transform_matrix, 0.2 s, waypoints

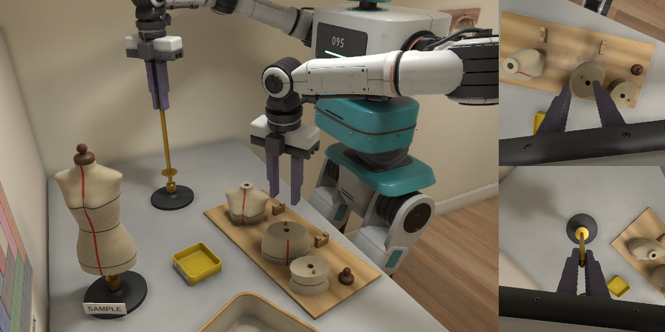R 576 -136 286, 0 0 -100, -72 70 0, 11. L 401 207 166, -8 -5 -100, -52 85 0, 40. Base. Camera 748 808 604, -36 -81 -47, -91 41 -1
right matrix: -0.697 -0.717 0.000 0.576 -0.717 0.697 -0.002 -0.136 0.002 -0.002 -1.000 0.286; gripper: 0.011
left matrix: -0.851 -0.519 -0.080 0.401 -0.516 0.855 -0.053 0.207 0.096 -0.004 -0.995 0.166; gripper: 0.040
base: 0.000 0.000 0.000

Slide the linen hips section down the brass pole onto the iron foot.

right matrix: -0.999 0.040 -0.001 0.576 0.040 0.999 -0.002 -0.135 0.001 -0.003 -1.000 0.286; gripper: 0.000
left matrix: -0.851 -0.519 -0.080 0.401 -0.516 0.855 -0.054 0.207 0.096 -0.004 -0.995 0.166
